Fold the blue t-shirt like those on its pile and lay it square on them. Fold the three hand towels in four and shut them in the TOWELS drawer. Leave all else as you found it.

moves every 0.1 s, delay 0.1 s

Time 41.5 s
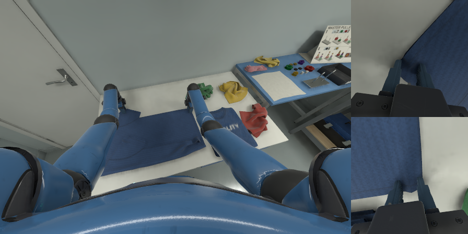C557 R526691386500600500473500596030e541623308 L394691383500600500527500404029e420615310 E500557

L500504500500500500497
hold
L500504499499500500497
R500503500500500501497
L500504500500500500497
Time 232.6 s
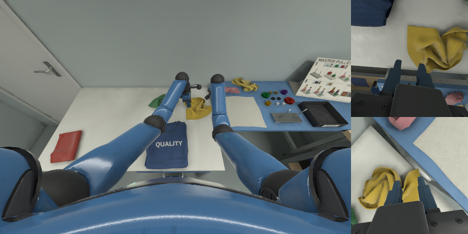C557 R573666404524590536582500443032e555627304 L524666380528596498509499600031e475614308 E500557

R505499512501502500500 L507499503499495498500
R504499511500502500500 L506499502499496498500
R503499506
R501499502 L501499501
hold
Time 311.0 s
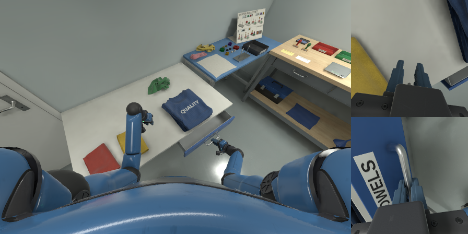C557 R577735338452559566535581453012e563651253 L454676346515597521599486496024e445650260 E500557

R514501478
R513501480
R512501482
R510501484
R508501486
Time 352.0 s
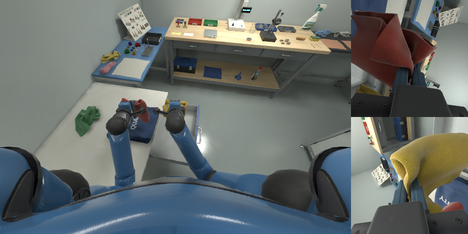C557 R498628353499551586501586449012e539650257 L437628352494547588497412547011e445652240 E500557

R508500509499502501500
R508500510
R508500510
R509500511500502500500
R509500512
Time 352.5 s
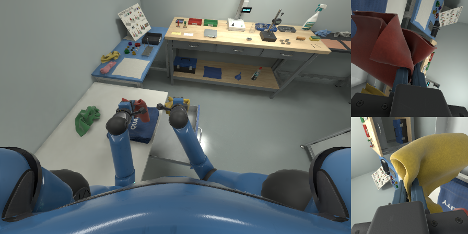C557 R502628358500552585500585448012e539649259 L437628352494547588497412547011e445652239 E500557

R510501512499502500500
R511502513499502501500
R512503515499502501500
R512503516499503500500
R513504517499503500500
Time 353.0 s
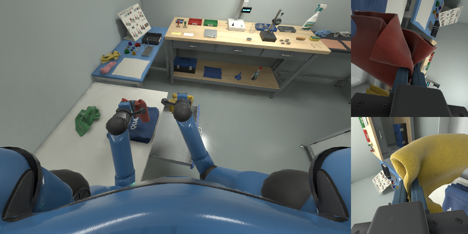C557 R508630366503553585498585447012e539648263 L437628352494547588497412547011e445652239 E500557

R514504518499503501500
R514505518499503501500
R514507519498503500500
R514508520498503500500
R514508521499504501500
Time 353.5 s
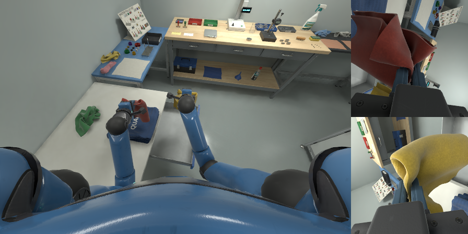C557 R515633376507556583495583445012e539647268 L437628352494547588497412547011e445652240 E500557

R514510521499504501500
R513511521498504501500
R511512520498504501500
R510513520498504500500
R508515520498503500500
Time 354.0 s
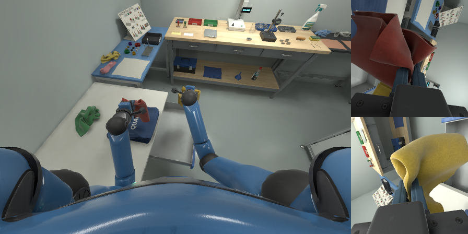C557 R522639388513558581491582443012e540644275 L437628352494547588497412547011e445652239 E500557

R506518519497502501500
R505522518496501502500
R504526517495500502500
R504530516495500501500
R503534515496500501500
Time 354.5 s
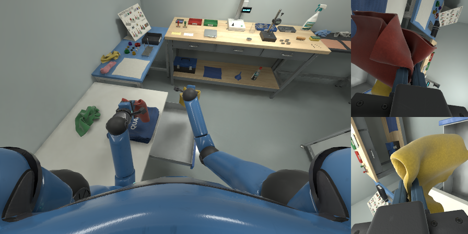C557 R525652399514564576488577438012e540641282 L437628352494547588497412547011e445652239 E500557

R502535514496500501500
R502536512495500501500
R502535511495500501500
R502534510496500501500
R501532509496500501500
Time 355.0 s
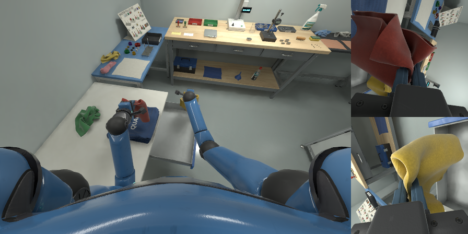C557 R526671407513569571488572432012e540638288 L437628352494547588497412547011e445652239 E500557

R501531508496500501500
R502530508497500501500
R501528505497500501500
R500526502497500501500
R499524494
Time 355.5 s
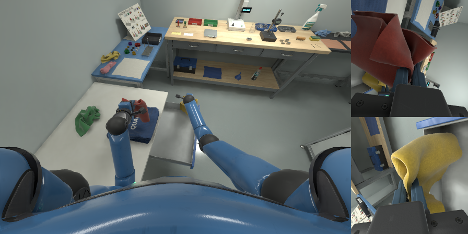C557 R527688411512573567487568428012e539634294 L437628352494547588497412547011e445652239 E500557

R498521488
R497519483
R496516481
R497514483
R498513485
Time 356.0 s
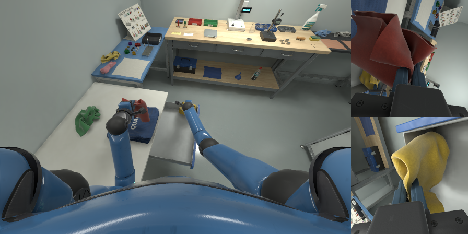C557 R525699403512574567487568428012e539637290 L437628352494547588497412547011e445652240 E500557

R498511487
R498510488
R497508488
R497507489500500500500
R498506490
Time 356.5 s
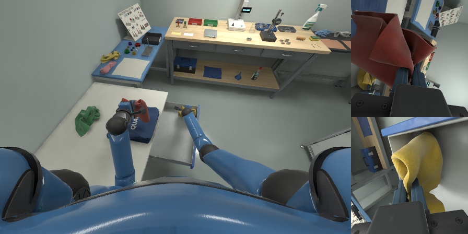C557 R524705397512574567487568428012e540640284 L437628352494547588497412547011e445652239 E500557

R499506490
R499505491
R499505492
R499503495500500500500
hold
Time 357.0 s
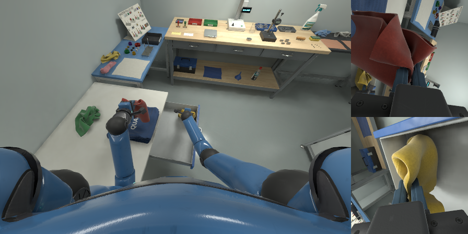C557 R524708392512573567487568428012e540643280 L437628352494547588497412547011e445652240 E500557

hold
hold
hold
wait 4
R498502496
R497505493
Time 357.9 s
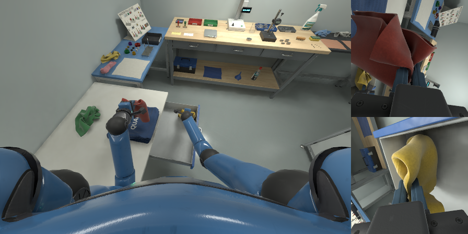C557 R523708392512573567487568428012e540643279 L437628352494547588497412547011e445652240 E500557

R496508489499500500500
R495510486
R494512482498500501500
R492513478
R491515475
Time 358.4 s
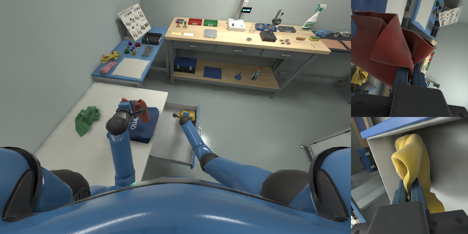C557 R521713384512574566487567427012e540645275 L437628352494547588497412547011e445652239 E500557

R491516474499500500500
R491515474498500500500
R493513476
R494511480498500501500
R495509483
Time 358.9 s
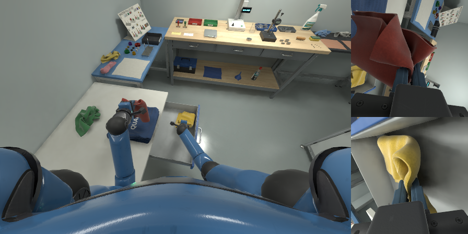C557 R516721371512575565487566426012e541648266 L437628352494547588497412547011e445652240 E500557

R496506487
R497504491
R498502495
hold
hold
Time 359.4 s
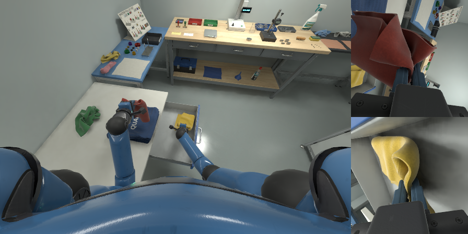C557 R515724365511575565487566426012e542649262 L437628352494547588497412547011e445652240 E500557

hold
R500502498
R500505497
R501508495500500500500
R501510494501501500500
R502513492502501499500
R503514493
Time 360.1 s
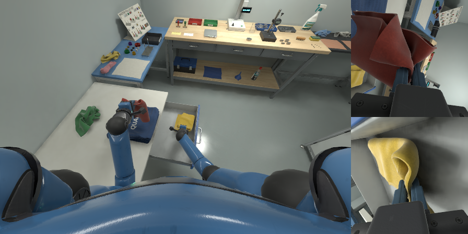C557 R515727364512575565486566426012e542649261 L437628352494547588497412547011e445652240 E500557

R503514493501500500500
R503512495
R502510496501500500500
R502506498
R501503498
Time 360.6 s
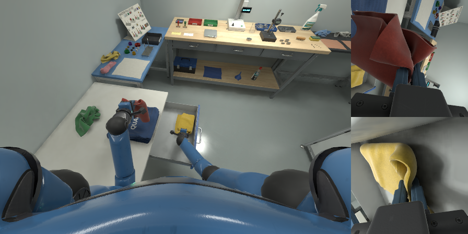C557 R516734361513572568487569429012e542649261 L437628352494547588497412547011e445652240 E500557

hold
hold
R500501500
hold
hold
R500500500500500500522
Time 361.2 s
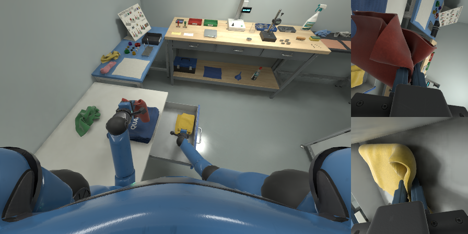C557 R517735360513572568487569429012e542649261 L437628352494547588497412547011e445652240 E500557

hold
hold
hold
hold
hold
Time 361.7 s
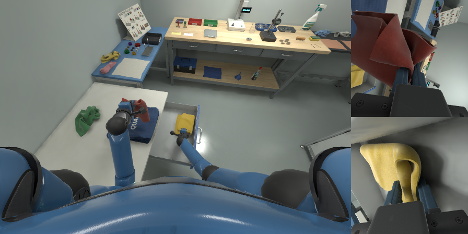C557 R516734361513572569487570429033e542649262 L437628352494547588497412547011e445652240 E500557

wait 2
R500502498
R500502495
R499502491
R498502487498500500500
R498501484
R497499481
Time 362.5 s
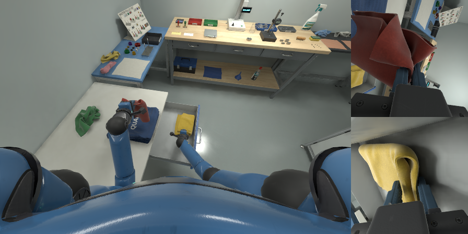C557 R516734357513572568487569429033e543650259 L437628352494547588497412547011e445652239 E500557

R496496478
R496491478499500501500
R496487480498500501500
R498484485497500500500
R499482490497499500500
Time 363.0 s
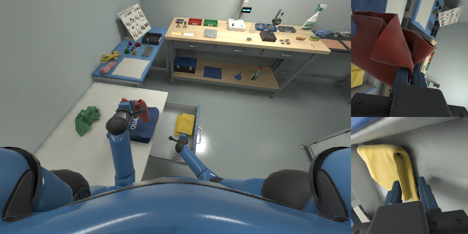C557 R514730346512574566487567427034e548652249 L437628352494547588497412547011e445652240 E500557

R500482494497500501500
R500483496497500501500
R500483498497500500500
R500486498498500500500
R500489499499500500500
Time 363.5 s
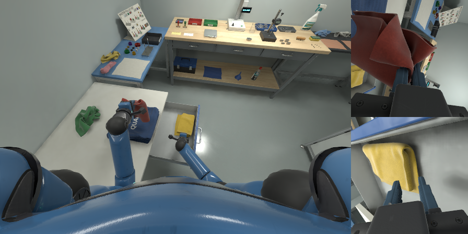C557 R514720343511578562486563423034e551652244 L437628352494547588497412547011e445652240 E500557

R501491499499500500500
R501494500
hold
hold
R500496500499500501500 L504498501
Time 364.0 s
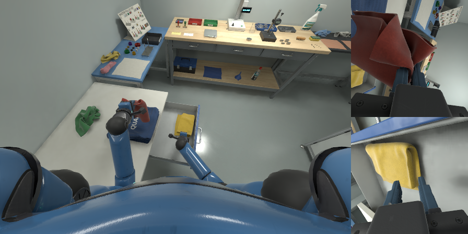C557 R514717343511579561486562423034e552652243 L437628352494547588497412547011e445652240 E500557

R501492500 L508497502499501500500
R503490499498500500500 L510497503
R504489499498499500500 L510497504
R504487499498499500500 L510497504499502500500
R505486499497500500500 L511497503
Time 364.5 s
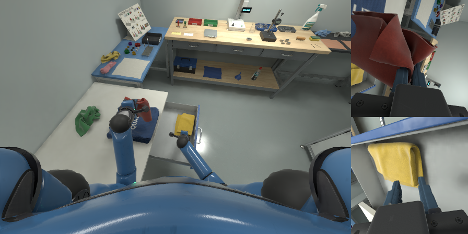C557 R515713343510581558486559421034e552652242 L442627354495548588497412548011e445652242 E500557

R505483499497500501500 L511497503499501500500
R507481499497499501500 L512498504499501500500
R510479499496499500500 L512498505499502501500
R511478500496499501500 L514498506499502501500
R512477500495498501500 L515499506498502500500
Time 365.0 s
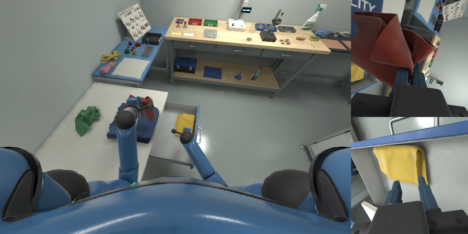C557 R519702342508584553487554417034e553652241 L448626357497550587499413550011e446652247 E500557

R514477499495498501500 L515499507498502500500
R516477500495499501500 L516499507498502500500
R518478499495499500500 L517499508498502500500
R520479499495498500500 L518500509499502500500
R521480500495498500500 L520500510499502500500
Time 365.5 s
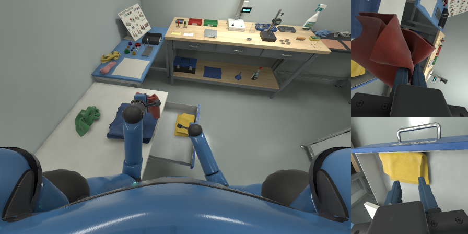C557 R528690342505589545489546412034e553652241 L457625361500552585500415552011e447651254 E500557

R523481501495498500500 L522502511498502500500
R524483500495498500500 L523504513
R524485501496498500500 L525507514498501500500
R523487501496498500500 L527508515498502500500
R522489500496498500500 L528510516498502500500
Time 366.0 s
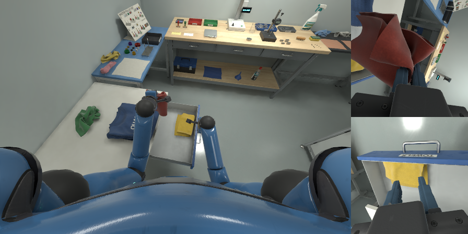C557 R541680342503593538493538408034e552652245 L470628368502555583501417555011e451649261 E500557

R520490501497499500500 L528512517
R518492501497499500500 L527515518498502500500
R516494500 L524517519498502500500
R514495501498499500500 L520517520498502500500
R512496501 L515518520498502500500
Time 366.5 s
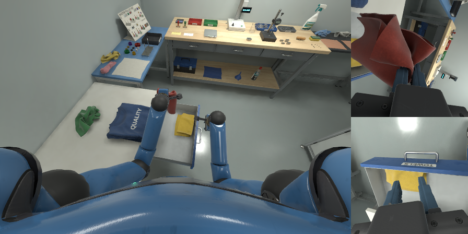C557 R551676342502594533495533406034e552652249 L484636378504558582503418558011e456647268 E500557

R511496500499500500500 L511521520497502500500
R509497500499500500500 L508524521496502500500
R505498500 L507527520496502500500
L507530520496502501500
L506533519496501501500
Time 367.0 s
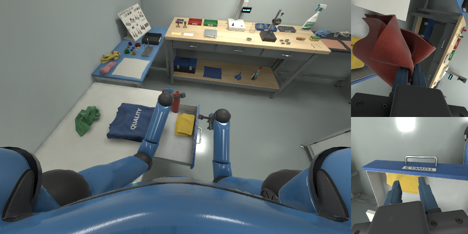C557 R556674343501595531496531405034e553651252 L490650390506563578505422562011e459644275 E500557

R500500500 L506534518496501500500
L505536517495502500500
L505536516495502500500
L504536515496501500500
L503536514496501500500
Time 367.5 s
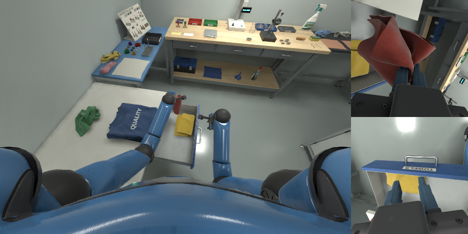C557 R556675343501595531495531405034e553651252 L493669400508569572507427568011e461640283 E500557

L503536513496501500500
L502537511497500501500
L500536507497500501500
L499533501497500500500
L496530489497500500500
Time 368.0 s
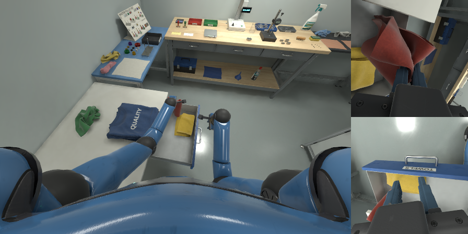C557 R556675343501595531495531405034e553651252 L494689406508573568509431572011e463635291 E500557

L493528478
L492525474499499500500
L493521474
L493519475500499500500
L493518476500499500500
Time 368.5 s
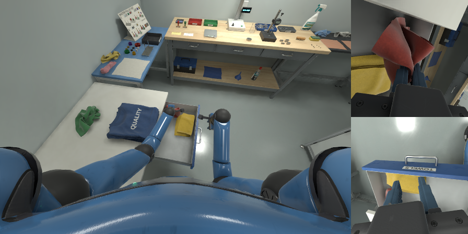C557 R556675343501595531495531405034e553651252 L491703395507574567508432573011e461640284 E500557

L493516477500498500500
L493515478
L493514479500499500500
L493513480500498500500
L493512482
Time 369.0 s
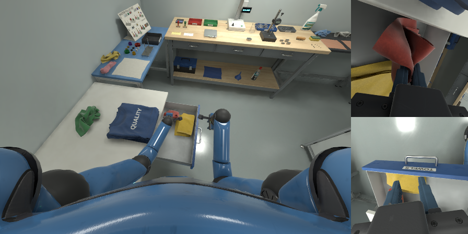C557 R556675343501595531495531405034e553651252 L487712382505573568506432573011e457646272 E500557

L494510483
L494510484499498500500
L494510485
L494509486
L494508487500499499500
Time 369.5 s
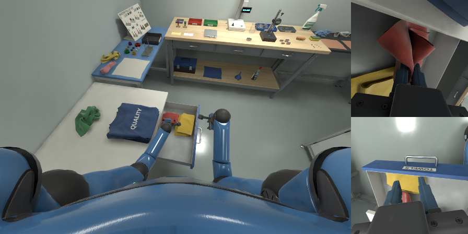C557 R556675343501595531495531405034e553651252 L484717373504573568505432573011e454649264 E500557

L495507488
L495506489
L496506489500499500500
L496506490
L496506491
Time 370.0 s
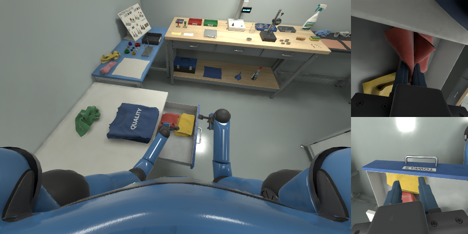C557 R556675343501595531495531405034e553651252 L481721367503573569504431573011e452650258 E500557

L496506491500499500500
L496505491
L497504492
L498503495
hold
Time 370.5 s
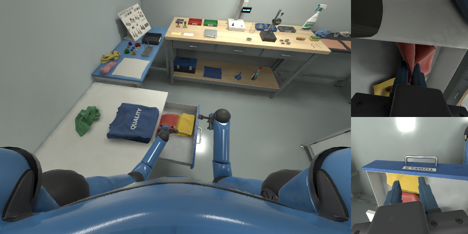C557 R556675343501595531495531405034e553651252 L479724363503572569503431572011e450651254 E500557

hold
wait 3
L499501498501499499500
L499504497
L498507495501500500500
L498509494501500500500
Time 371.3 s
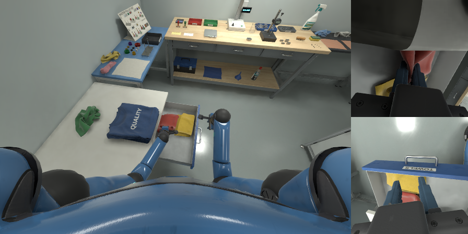C557 R556675343501595531495531405034e553651252 L479725362503572570502430571011e450651253 E500557

L498512492502500499500
L498514493502500499500
L498514494502499500500
L499512495502499500500
L499509496
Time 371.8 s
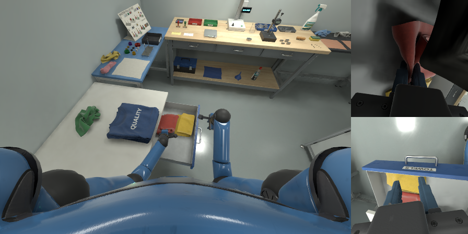C557 R556675343501595531495531405034e553651252 L478732359503569572503427569011e450651252 E500557

L500506498
L500503499
hold
hold
L500500500500500500523
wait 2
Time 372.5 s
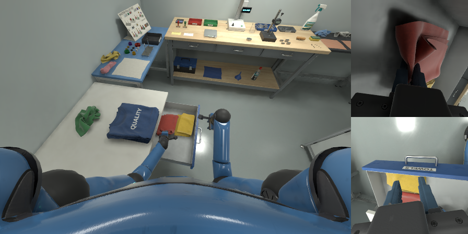C557 R556675343501595531495531405034e553651252 L478735358503568573503427568011e450651253 E500557

hold
hold
hold
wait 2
L499503496
L499502492
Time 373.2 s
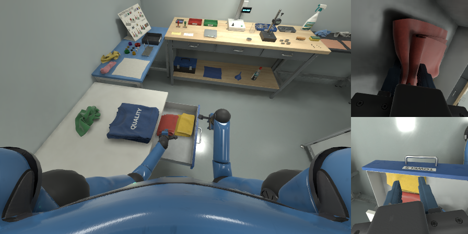C557 R556675343501595531495531405034e553651252 L478734358503568574503426568034e450651253 E500557

L498502486
L498501482
L498499478
L498496475498500500500
L499491476497500500500
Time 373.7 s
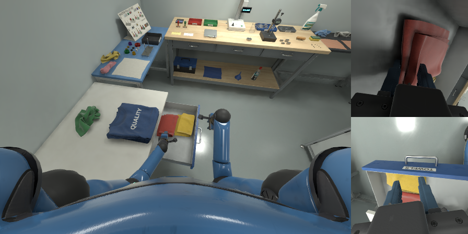C557 R556675343501595531495531405034e553651252 L477734351503568574503426568034e448652246 E500557

L499487481497500500500
L500483487496500500500
L501480491495500501500
L501479494495500501500
L501479495495500500500
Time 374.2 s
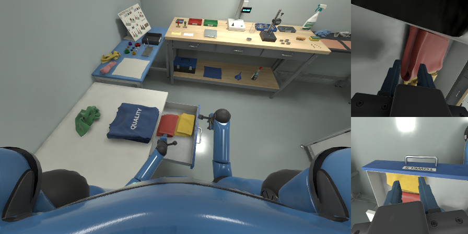C557 R556675343501595531495531405034e553651252 L477726342503573569503431573034e443652236 E500557

L501479497495500500500
L500482498496500500500
L500485498497500500500
L500488499498500500500
L500492500
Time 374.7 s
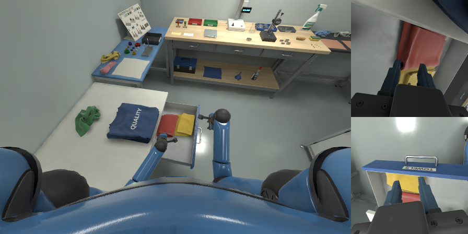C557 R556675343501595531495531405034e553651252 L477716340503578563503437578034e441652233 E500557

hold
L500499500
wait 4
L500499501
hold
hold
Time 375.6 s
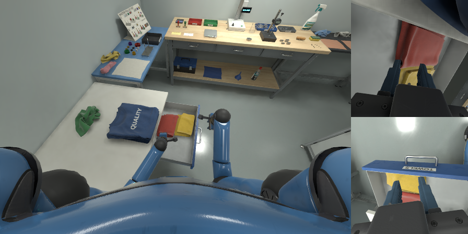C557 R556675343501595531495531405034e553651252 L477713340503578562503438578034e441652233 E500557

hold
R500500500499500500496 L500494499498501500505
L500487499497501500500
L500484499497501500500
R500499499500500500506 L500484499497501501500
